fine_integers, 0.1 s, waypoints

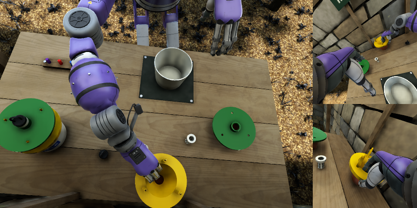R 744 -203 118, 9 20 -98, 88 45 17, 33, tips 16 22 124, 21 70 125, 4 69 125, -12 73 121. L 454 -1 352, 0 0 -100, -100 0 0, 96, tips 15 12 123, 21 -106 124, 4 -106 125, -13 -107 122. Base. Camera 781 -251 751, -34 15 -93, 19 98 9
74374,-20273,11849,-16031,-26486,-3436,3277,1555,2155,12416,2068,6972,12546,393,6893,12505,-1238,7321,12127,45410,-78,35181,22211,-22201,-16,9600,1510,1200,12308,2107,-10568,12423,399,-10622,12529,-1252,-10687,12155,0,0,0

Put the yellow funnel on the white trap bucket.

71676,-19678,17860,-14785,-27101,-3406,1832,1626,4012,11946,2052,5727,12236,410,6378,12335,-1241,7226,12132,45378,-77,35197,22213,-22202,-11,9600,1510,1201,12308,2107,-10568,12423,399,-10622,12529,-1252,-10687,12155,19,-19,-5
